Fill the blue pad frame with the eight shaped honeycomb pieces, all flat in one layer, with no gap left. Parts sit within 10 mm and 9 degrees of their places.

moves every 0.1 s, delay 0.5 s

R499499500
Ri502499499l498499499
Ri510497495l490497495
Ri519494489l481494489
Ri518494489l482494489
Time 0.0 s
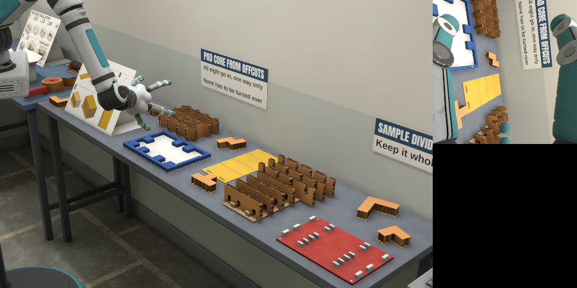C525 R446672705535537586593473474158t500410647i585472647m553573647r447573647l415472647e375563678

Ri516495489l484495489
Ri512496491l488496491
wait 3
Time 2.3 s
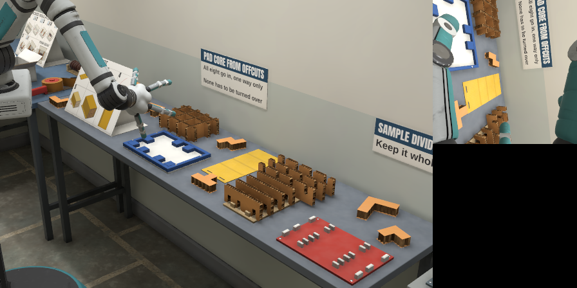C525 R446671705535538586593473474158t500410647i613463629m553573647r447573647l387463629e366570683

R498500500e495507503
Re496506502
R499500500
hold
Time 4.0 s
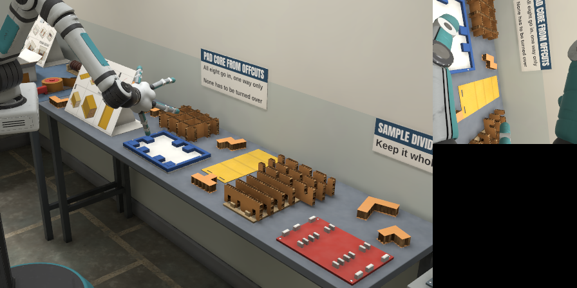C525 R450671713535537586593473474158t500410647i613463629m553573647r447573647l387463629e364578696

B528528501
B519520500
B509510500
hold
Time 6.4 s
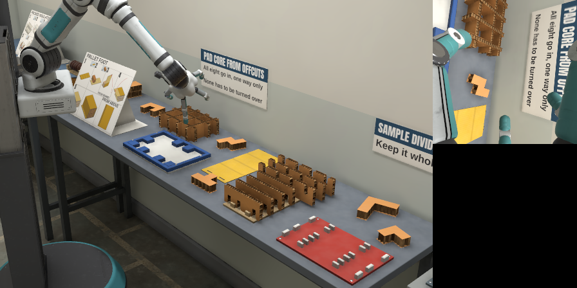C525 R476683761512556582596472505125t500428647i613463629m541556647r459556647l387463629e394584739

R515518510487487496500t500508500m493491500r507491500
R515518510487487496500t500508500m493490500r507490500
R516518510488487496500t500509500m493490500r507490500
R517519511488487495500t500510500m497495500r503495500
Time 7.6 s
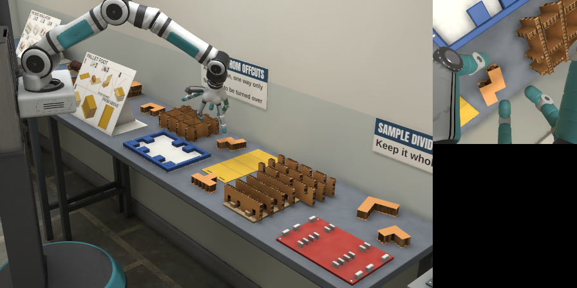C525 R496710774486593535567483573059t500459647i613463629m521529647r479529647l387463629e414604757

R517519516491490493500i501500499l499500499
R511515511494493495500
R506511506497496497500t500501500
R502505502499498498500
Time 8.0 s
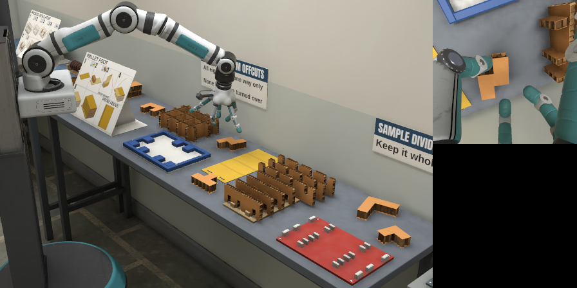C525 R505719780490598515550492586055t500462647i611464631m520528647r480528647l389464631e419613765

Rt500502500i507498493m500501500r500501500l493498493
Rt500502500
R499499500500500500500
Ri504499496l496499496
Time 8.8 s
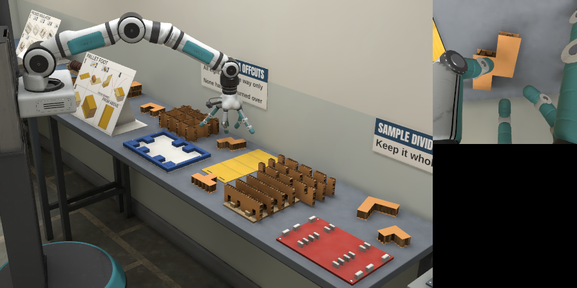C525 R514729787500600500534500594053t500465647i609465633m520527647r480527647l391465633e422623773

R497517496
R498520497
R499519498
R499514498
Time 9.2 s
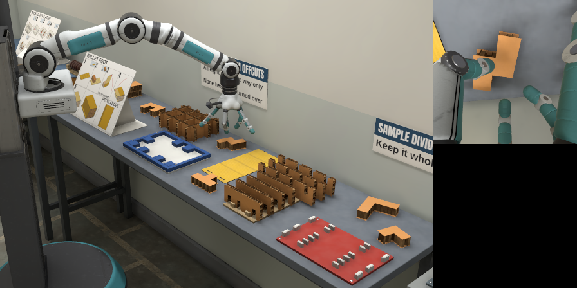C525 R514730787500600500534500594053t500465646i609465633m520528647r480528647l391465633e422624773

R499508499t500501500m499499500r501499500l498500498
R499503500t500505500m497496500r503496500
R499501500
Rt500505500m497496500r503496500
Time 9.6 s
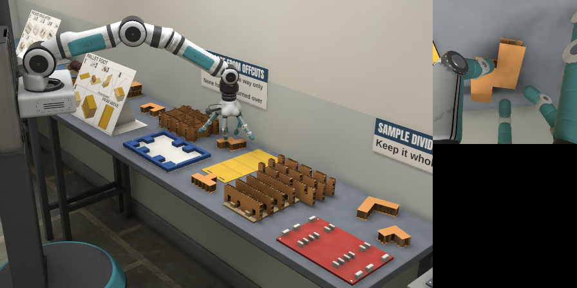C525 R513737786500600500534500594053t500465646i609465632m520528647r480528647l389464631e423627773

R499500499t500505500m497496500r503496500
Rt500505500m497496500r503496500
Rt500499500m499498500r501498500
Rt500501499i503499497m499499499r501499499l498499498
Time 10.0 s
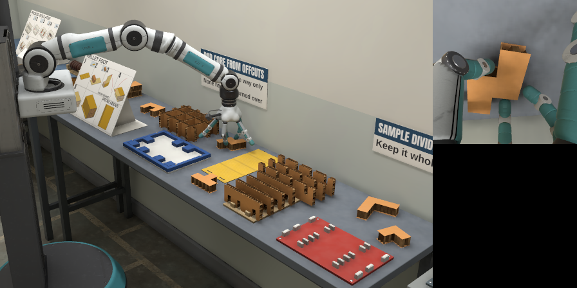C525 R513742786500600500534500594050t500467646i609465632m519527647r481527647l389464631e424630773

Ri502499498l499499499
Ri501499499
Rl499500499
R498498499
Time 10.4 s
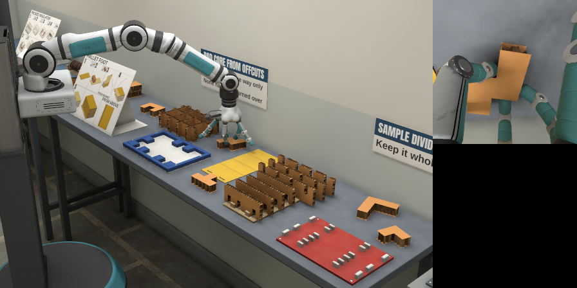C525 R513742786500600500534500594040t500472647i609465632m516523647r484523647l390464632e424631773

hold
Rl501500501
Rl502501502
hold
Rl500500499
R499495499
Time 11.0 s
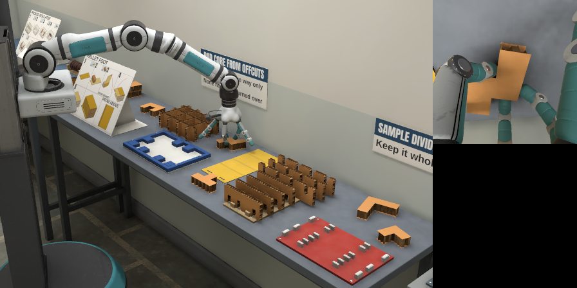C525 R513742786500600500534500594040t500472646i609464633m517523647r483523647l390464631e424630773

R498489499l500499500
R498480499
R497470499500501500500
R490469497500504500500
R480477495500509500500l499500499
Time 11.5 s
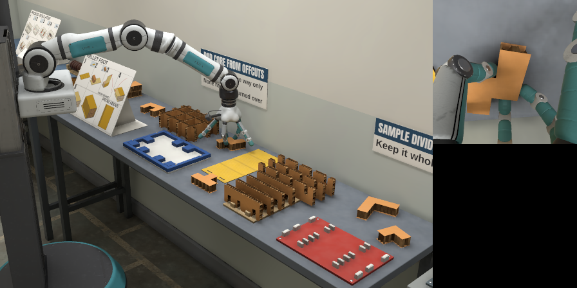C525 R513742786500600500534500594040t500472646i609464633m517523647r483523647l391465633e424630773

R471485492500514500500
R465491490500517500500
R462494490500519501500
R462495490500519501500
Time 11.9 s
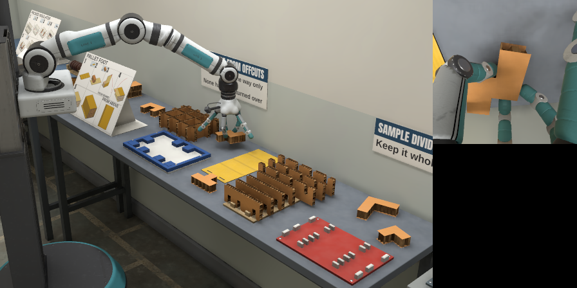C525 R512732785500600500535500594040t500472646i609464633m517523647r483523647l391464632e422624772

R462495489500519500500
R462496489500519500500
R462497489500519501500
R462499490500518501500
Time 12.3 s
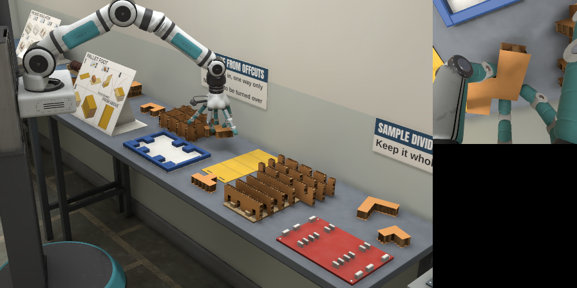C525 R499726782501600500555500583040t500472646i609464633m517523647r483523647l392465633e416608771

R462500490500518500500
R461500490500519500500
R461501490500519501500
R462502489500519501500
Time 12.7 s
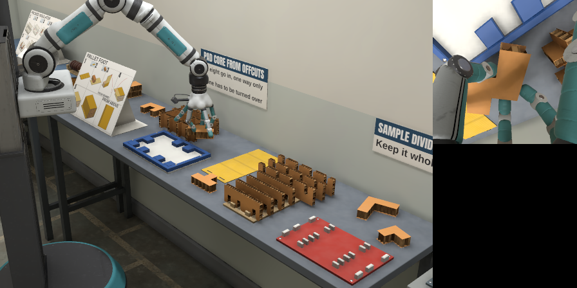C525 R482725777501600500577500564040t500472646i609464633m517523647r483523647l392465634e407595769

R462503489500519500500
R462503490500518500500
R464505490500517500500
R467506491500516500500
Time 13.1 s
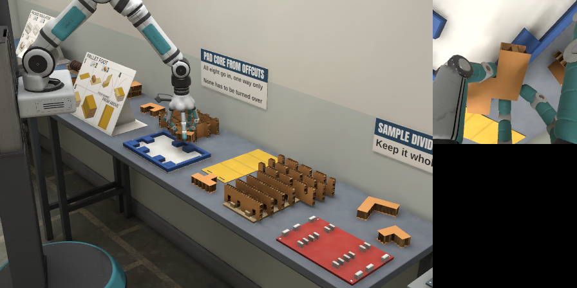C525 R465725773501600500592500539040t500472646i609464633m517523647r483523647l392465634e400586767

R473507493500513501500
R482508495500509501500
R491507497
R496503498500501500500
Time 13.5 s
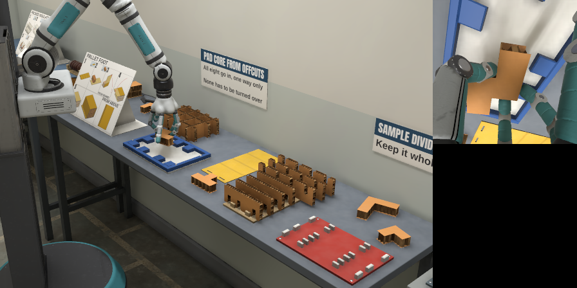C525 R449727769501600500599499511040t500472646i609464633m517523647r483523647l392465634e393580765

hold
hold
hold
R500499501
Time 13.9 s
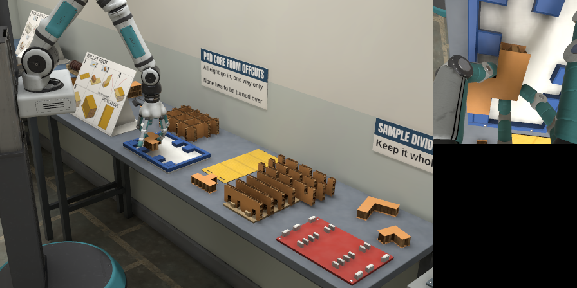C525 R439730766500600500600500493040t500472646i609464633m517523647r483523647l392465634e390578763

R501499503501501499500
hold
hold
hold
R499502499
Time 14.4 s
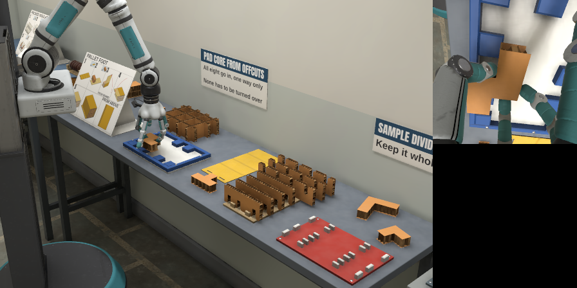C525 R438731766500600500600500493040t500472646i609464633m517523647r483523647l392465634e390578763

R499504499
R499505499
R500506500
R500506500
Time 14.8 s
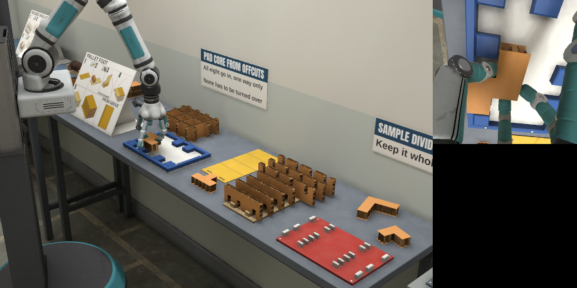C525 R439731767501600500600499492040t500472646i609464633m517523647r483523647l392465634e390578763

R499506500
R499506499
R500507499i501500499m500499500l498500499
R500507499t500501500i501500500m500499500r501500500l499500499
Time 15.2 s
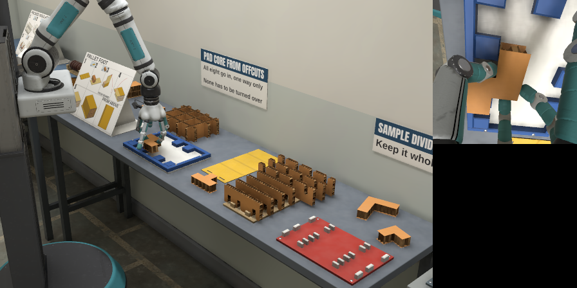C525 R439733767501600500600499492040t500472646i609464633m517523647r483523647l392465634e392579764

R499507499t500499500m500501500r500501500l500499500
R499506499m500501500r499501500l501500500
R499505500t500498500i500499500l501500501
Ri498500502m501501500r499501500
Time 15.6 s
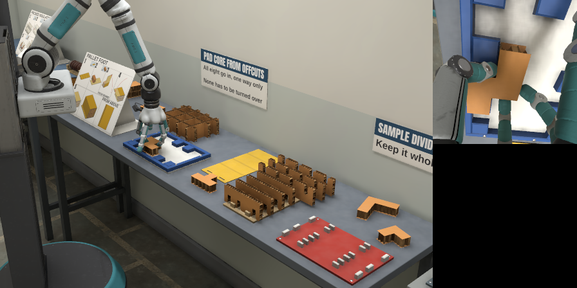C525 R439736767501600500600499492040t500472646i609464633m517523647r483523647l392465634e394581764

Rt500497500i499500501m502503500r498503500l499500499
R499499499t500496500i502500498m503504500r497504500l498500498
Ri503499497l497499497
Rl496499497
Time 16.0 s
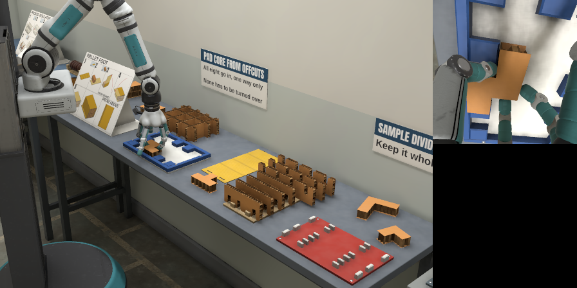C525 R439739767501600500600499492042t500471647i609465632m517523647r483524647l392464634e397583764

hold
Ri504499496l496499497
R499493499l496499497
R500486501
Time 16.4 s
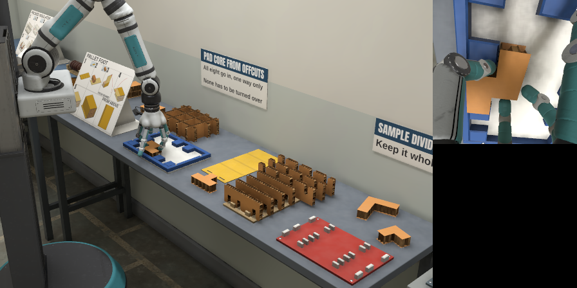C525 R439740767501600500600499492049t500467647i608465633m519526647r481526647l394465635e397584764

R504480508i502499498
R510478518
R517480530500499500500
R521483540500498500500i504499496
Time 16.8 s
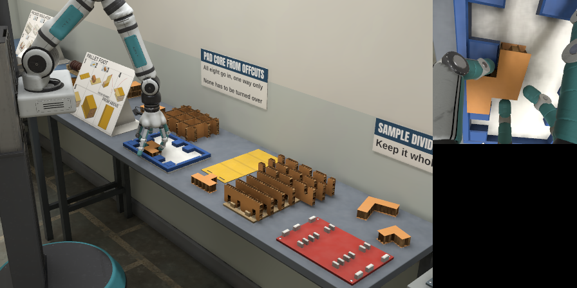C525 R439739767501600500600499492052t500466647i609464633m520527647r480528647l389464631e397584764

R521484546
R519485547500499500500
R516487548501498500500i502499498
R514488549501498500500
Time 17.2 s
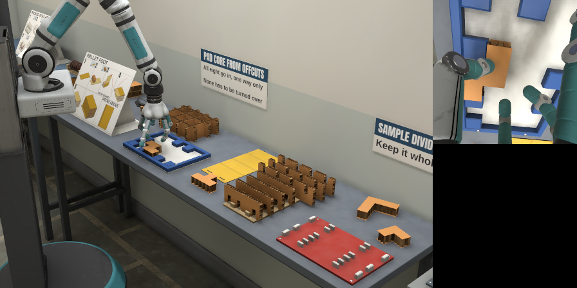C525 R442731772501600500600499492052t500466647i608464633m520527647r480528647l388464629e392580766

R511491551
R507495552500498500500
R503498552i504499496
R499499552501498500500
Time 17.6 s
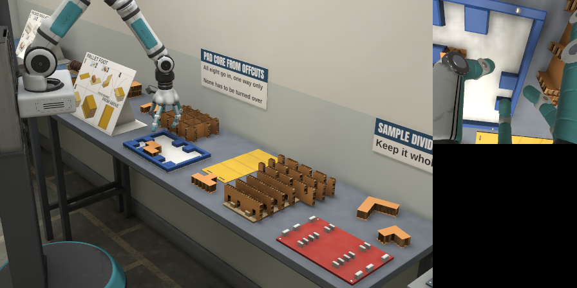C525 R451724793501600500600499495052t500466647i608465633m520527647r480528647l387463629e391580775

R495499552501498500500i503500498
R491500551501498500500
R487501550i504499496
R484502550501499500500i504499496
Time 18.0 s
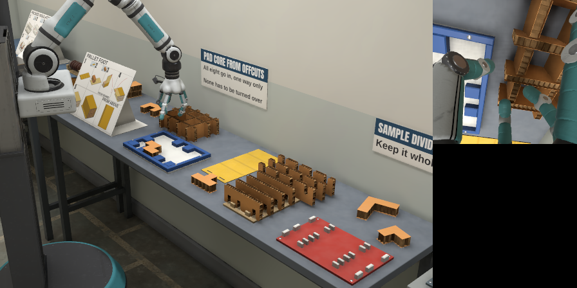C525 R456722816501600499600499497052t500466647i608464634m520527647r480528647l387463629e392584785

R481503549501498500500i503499497
R478504547501498500500
R475507544500498500500
R474512542
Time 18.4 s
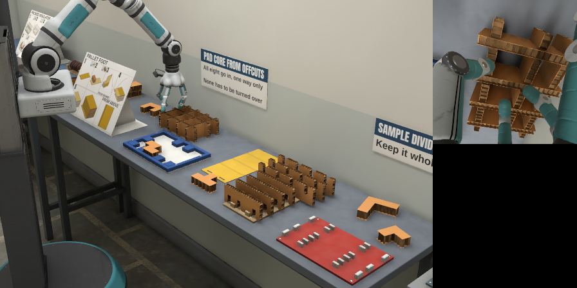C525 R453722840500600500600500500052t500466647i610465632m520527647r480528647l387463629e392589796

R475517536501499500500
R478520529501499500500
R485517518501499500500
R492511509
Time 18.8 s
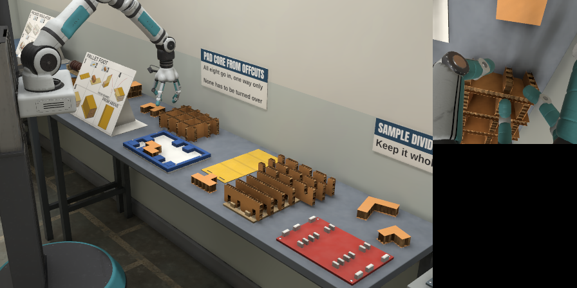C525 R444724862500600500600500503052t500466647i613464629m520527647r480528647l387463629e389593807

R496505503
hold
hold
hold
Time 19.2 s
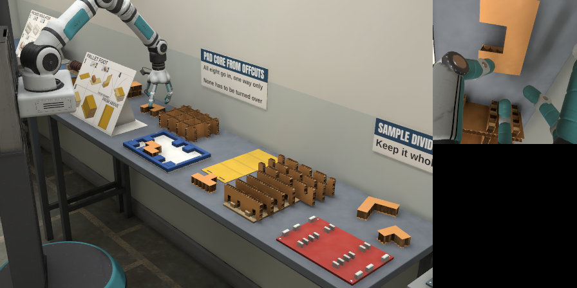C525 R434732877500600499600500504052t500466647i613464629m520527647r480528647l387463629e385600817

hold
hold
R500498498
hold
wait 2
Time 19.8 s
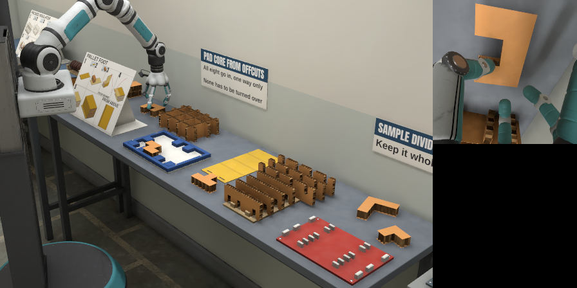C525 R432735879500600500600500504052t500466647i613464629m520527647r480528647l387463629e385603819

R499502500
R499506501
R500511501
R500513501
R499512499
R499508499t500502500m499498500r501498500
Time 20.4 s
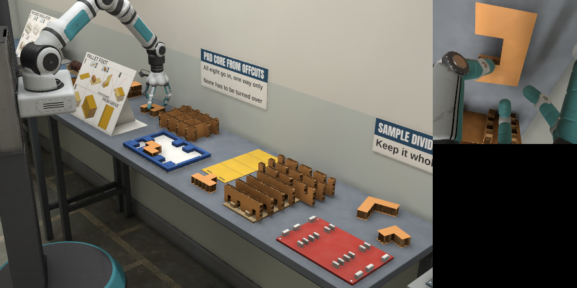C525 R432734879500600500600500504052t500466647i613464629m520527647r480528647l387463629e385603819

R500504499t500505500m497495500r503496500
Rt500505500r503496500
Rt500505500m496496500r503496500
R499499499t500505500m496496500r503496500
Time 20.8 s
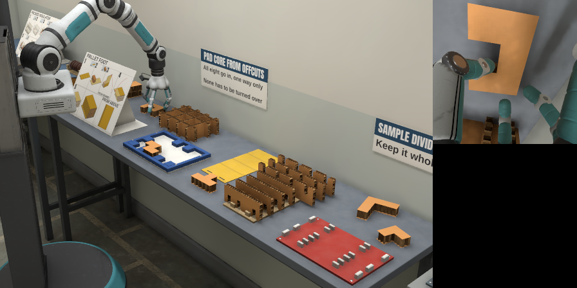C525 R432740880500600500600500504052t500466647i613464629m520527647r480528647l387463629e386606821

Rt500505500m496495500r503496500
Rt500502499m499498499r501499499
Ri498500502r501499499l502501502
Ri497501503l503501503
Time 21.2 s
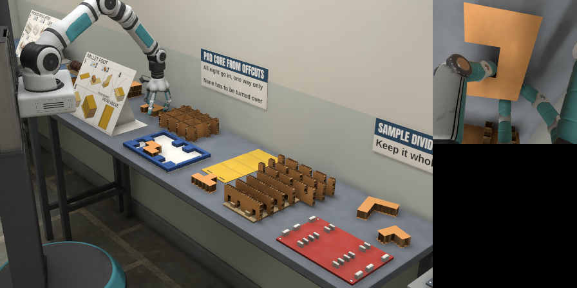C525 R433742880500600500600500504043t500471647i613464629m518524647r482524647l387463629e387608822

R499498498i496501503
R499493498i499500501l503501502
R500486499i499500501
R500476498
R501467495500501500500
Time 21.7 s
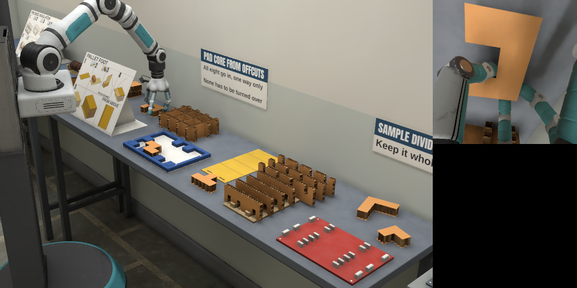C525 R432742880500600500600500504040t500472647i613464629m516522647r483523647l388464629e387608822

R503467486500505500500i500500499
R506473474500509500500
R509477464500513500500
R512479457500515500500
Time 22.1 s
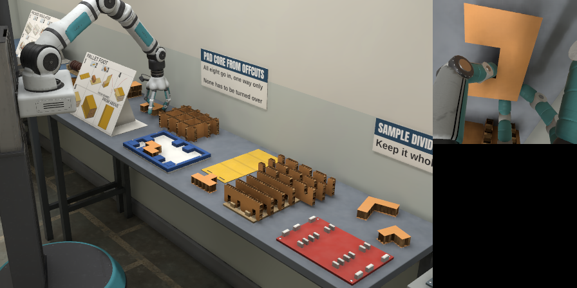C525 R432739879500600500600500504040t500472647i611464631m516522647r483523647l392465633e386606821

R512483453500516500500
R513488452500517500500
R513492451499518500500
R513495450499518500500
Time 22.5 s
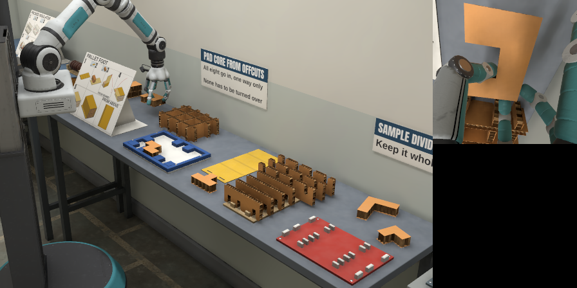C525 R434726874500600500600500497040t500472647i608465634m516522647r483523647l392465633e384596814

R513496450500518500500
R513496451500517500500
R513497451499517500500
R513498450499518500500
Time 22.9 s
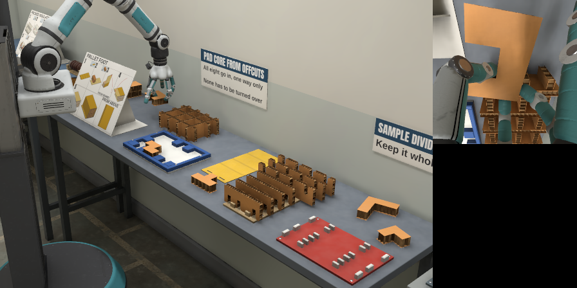C525 R440719854501600501596500473040t500472647i606465635m516522647r483523647l392465633e384587803

R513499450500518500500
R513498451500517500500
R512499450500517500500
R513500450499518500500
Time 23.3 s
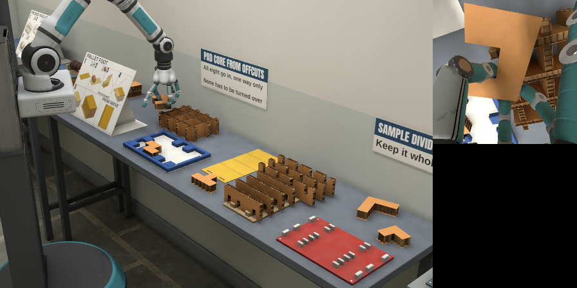C525 R446718832500600501585500448040t500472647i606465635m516522647r483523647l392465633e386582792

R513501450499518500500
R513501451500517500500
R513502451500517500500
R513503451499518500500
